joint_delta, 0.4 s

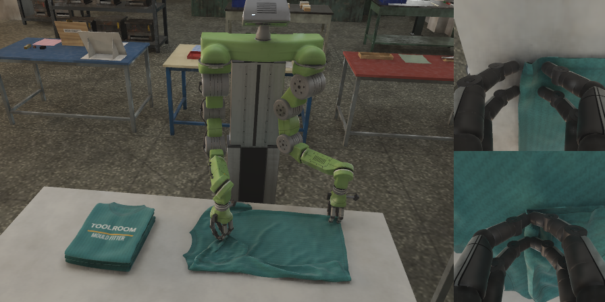R joints -6 -25 42 78 141 117 96, 399 -166 31, 0 -1 -100, 63 78 0, 0, tips 18 -4 146, 18 7 147, -18 5 147, -18 -3 147. L joints 40 -33 32 96 142 115 -85, 270 353 16, 0 -1 -100, 99 -12 0, 26, tips 18 22 146, 18 -20 147, -18 -20 147, -18 20 146. Torso joints 807. Base. Camera 1594 -169 1160, -86 2 -51, 1 100 1

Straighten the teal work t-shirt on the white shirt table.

R497494492505507489509500t501533476i500454462m500456462r500546459 L500500500500500500500499t500499500i500501499m500500500r500500500 B500500500
